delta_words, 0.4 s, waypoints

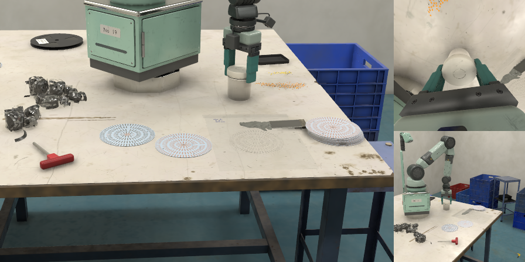R 127 513 1553, 0 100 0, 68 0 -73, 69. Camera 578, 1 40 92, 100 -2 0

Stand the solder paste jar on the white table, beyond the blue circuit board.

R right 0 open 16
